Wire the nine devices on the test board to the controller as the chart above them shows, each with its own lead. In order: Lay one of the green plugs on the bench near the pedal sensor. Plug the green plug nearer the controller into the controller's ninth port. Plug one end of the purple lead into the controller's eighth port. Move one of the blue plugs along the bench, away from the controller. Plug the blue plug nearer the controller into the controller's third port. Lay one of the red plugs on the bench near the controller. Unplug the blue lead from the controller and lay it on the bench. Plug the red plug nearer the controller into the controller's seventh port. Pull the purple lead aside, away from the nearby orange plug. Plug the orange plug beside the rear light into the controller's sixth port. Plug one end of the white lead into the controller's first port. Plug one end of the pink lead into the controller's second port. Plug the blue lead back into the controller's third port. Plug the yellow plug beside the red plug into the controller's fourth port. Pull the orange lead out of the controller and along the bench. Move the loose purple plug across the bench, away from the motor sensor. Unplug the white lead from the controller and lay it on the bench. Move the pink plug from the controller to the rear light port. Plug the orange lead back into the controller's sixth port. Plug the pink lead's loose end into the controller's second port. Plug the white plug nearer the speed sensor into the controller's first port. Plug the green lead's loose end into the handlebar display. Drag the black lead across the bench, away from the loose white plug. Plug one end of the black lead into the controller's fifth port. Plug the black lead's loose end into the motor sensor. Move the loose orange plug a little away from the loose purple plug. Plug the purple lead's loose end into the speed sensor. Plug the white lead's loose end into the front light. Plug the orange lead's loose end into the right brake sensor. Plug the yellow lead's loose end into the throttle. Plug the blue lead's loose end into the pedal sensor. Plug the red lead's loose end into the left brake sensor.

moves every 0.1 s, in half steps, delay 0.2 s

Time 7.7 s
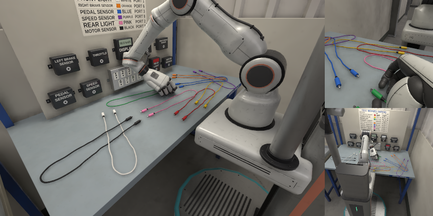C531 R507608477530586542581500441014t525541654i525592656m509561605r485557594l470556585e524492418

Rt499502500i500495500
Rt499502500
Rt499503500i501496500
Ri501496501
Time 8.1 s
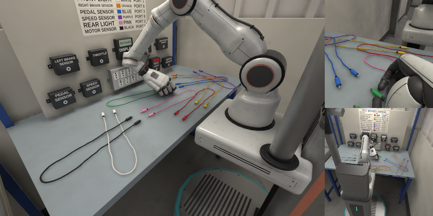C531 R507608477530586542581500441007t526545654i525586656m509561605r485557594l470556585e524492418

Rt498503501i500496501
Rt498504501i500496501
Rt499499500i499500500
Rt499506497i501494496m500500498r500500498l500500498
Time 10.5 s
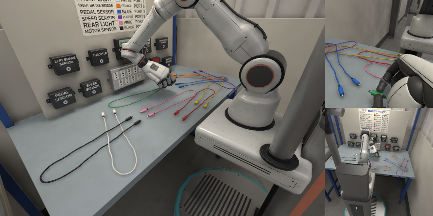C531 R507596477531586541581500441000t525551654i526578656m509564588r485561579l468560571e527487416

Rt502507497
R503498500t502508497i501492496r500500501
hold
hold
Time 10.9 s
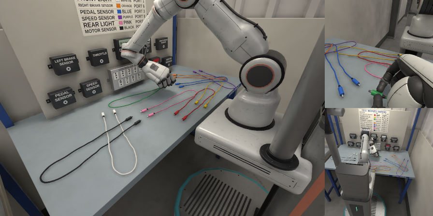C531 R507596477531586541581500441000t526551654i526578656m509564588r486561578l468560571e527487416

R499476502502500504500
R496450505506500509500
R492418504509500514500t502510496i502490495m500500501l501499501
R486398502512496517500t502508497i501492496
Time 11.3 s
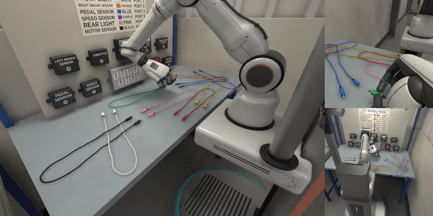C531 R506591478528586543581504441000t526551654i526578656m509564588r486561579l468560572e530483414

R475388494514486518500t502509497i502491496
R463392483512474517500
R446410465510460513500t502510496i502490495
R436432452508450509500t502509496i501491495
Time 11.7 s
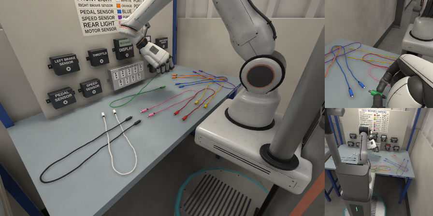C531 R501571477513584552584518449000t526551654i526578657m509564589r486561580l469559572e538473407

R427450441509442504500t503511495i502489494
R423464436509440502500t503513494i503487493
R421476432507442500500t503515493i503485492
R420482430506442499500t503517492i502483490
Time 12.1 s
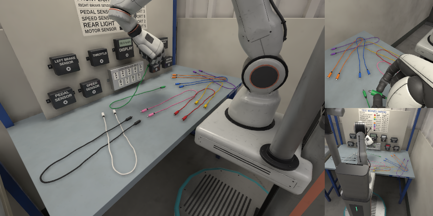C531 R484557467486581557596526486000t526551654i527578657m509564589r486561580l469559572e548464392

R416488428504442498500t503519490i502482488
R416494428504442498500
R416498425504444498500t504521490i502480488
R419500428504448498500
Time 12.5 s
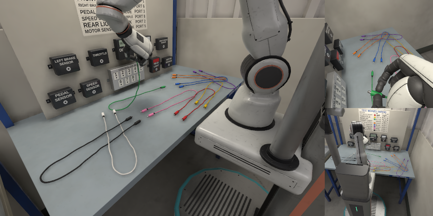C531 R462554448461579548591523535000t526552654i527577657m509564589r486561580l469559572e552461382

R415504427506448499500
R415506427506448499500
R415508427504450498500
R415510427505452496500
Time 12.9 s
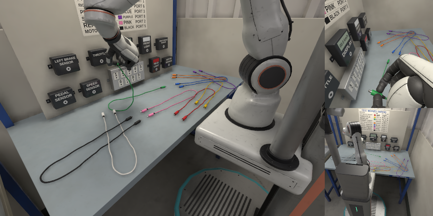C531 R445554434449578536574519564000t526552655i526577657m509564589r486561580l469559572e551461379

R415514427507454498500
R418516429506456499500
R418520429506458499500
R418526429507458498500
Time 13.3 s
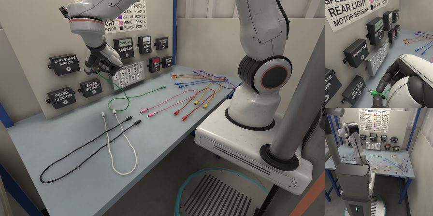C531 R425557416442578521548513587000t526552655i526577657m509564589r486561580l469559572e545463375

R420530430507460498500
R420536430505460496500
R423544433505462496500
R427554434505466496500
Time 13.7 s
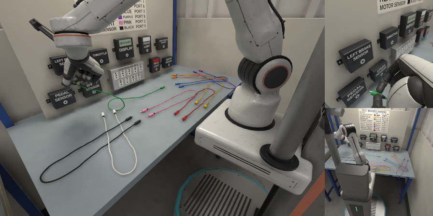C531 R406563400440580507519506598000t526552655i526577657m509564589r486561580l469559572e537468372

R435566440505472496500
R441578446505476496500
R452588454502482497500
R460596460501488496500
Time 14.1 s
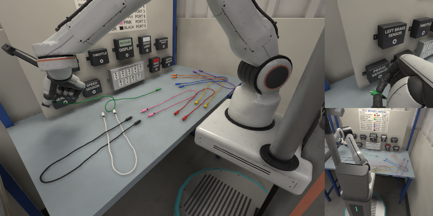C531 R391577384444583497496501600000t526552655i526577657m509564589r486561580l469559572e525477368

R469594467501494496500
R477584473500496497500
R485566484500498497500
R490544493
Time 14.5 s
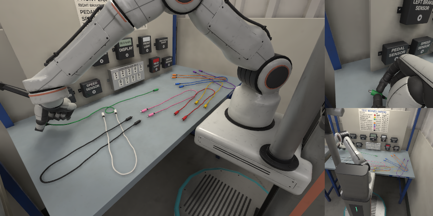C531 R382597375448585494488500599000t526552655i526577657m509564589r486561580l469559572e513490363

R497528498
R502518501t504519490i504482489
R503510502t503514493i503486492m500501499r500501498l500501499
R503508502t503511495i502490494m500501498
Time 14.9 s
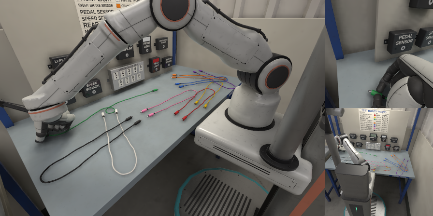C531 R380607373449586493487500599000t526552655i526577657m509564589r486561580l469559572e507498361

Rt503513494i503488493m500500499
Rt503515493i503486492r499500500
Rt503517492i503484490m500499501l501499501
Rt502519491i501482489
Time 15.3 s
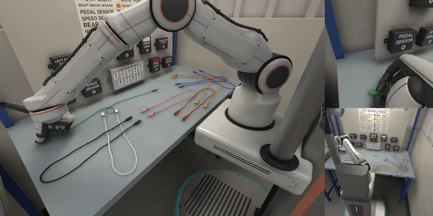C531 R380607373449586493487500599000t527551655i528577657m509565588r486562578l468560571e507499361

Rt504521489i503480487
R502498501i504481488
hold
hold
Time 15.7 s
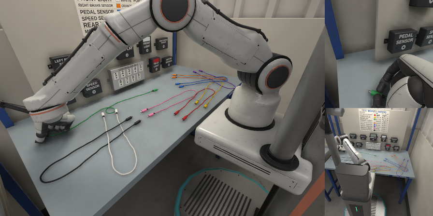C531 R380607373449586493487500599000t526552655i526577657m509564588r485562579l468559572e507499361

hold
hold
R503498500
hold
hold
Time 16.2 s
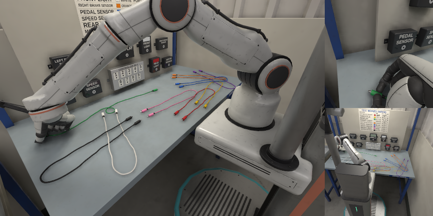C531 R380607373449586493487500599000t526552655i527577657m509564588r485562579l468559572e507499361

hold
Rt503516492i503485491
Rt501505498i501495498r501500500l499500500
Rt499500500i498500500
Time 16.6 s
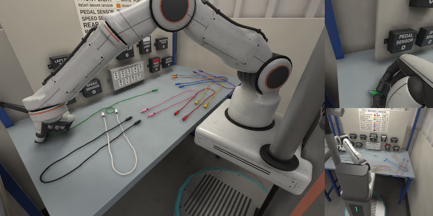C531 R380607373449586493487500599000t527552655i527577657m509564588r485562579l468559572e507499361

R502498501t499499500i496501500
Rt500498500i499502500
Rt500497499i499502499r499500500l501500500
Rt500494500i498507499m500499503r499499502l501500502
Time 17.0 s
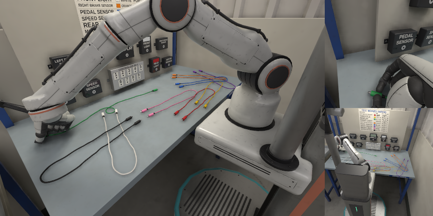C531 R380607373449586493487500599000t526550655i527579658m509564588r486562579l467559572e507499361

Rt499489500i498512499m500499508l501499503
Rt499493500i499509500m500499508r500497508l502497507
Rt499498500m500500509r500498505l502496506
Rt500502500m500500508r500498508l501498507
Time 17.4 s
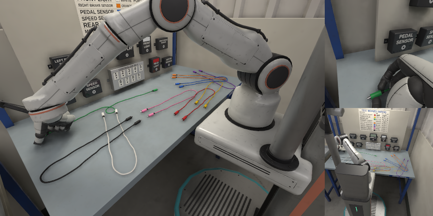C531 R380607373449586493487500599015t525540655i525590656m509562596r486560583l468558576e507499361

Rt500502500m500499507r500499507l501500505
R503494500m500500503r500498505
R506478502m500500502r500500503l501500502
R511458508500502500500
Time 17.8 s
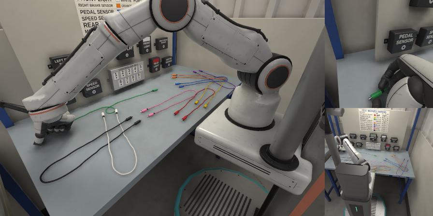C531 R380607373449586493487500599013t525542655i525591657m509562604r486558592l469556583e507499361

R532440531500518500500r500500501
R553436552500534500500t499497500i499503500
R570448567500544500500t499495500i499505500
R578470576500548500500t499496500
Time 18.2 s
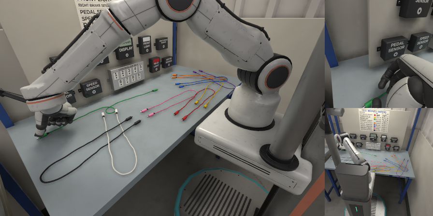C531 R386595379448586500500500600014t525542655i525591657m509562605r486557594l470555584e512491363

R580482580501548498500
R584484582501548498500
R582488581501546498500
R581492582501544498500
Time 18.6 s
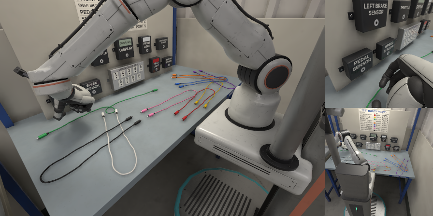C531 R401591395450585515530501595020t524538655i524596657m509562605r486557594l470555584e515487365

R584494585501544498500
R582494584501544498500
R582494584501544498500
R582496584501544498500
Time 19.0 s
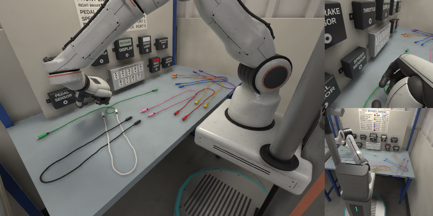C531 R419589414458585530559501581020t524538655i524596657m509562605r486557594l470555584e518483370

R584496582501544498500
R581498582501542498500
R581498582501542498500
R584500585501544498500
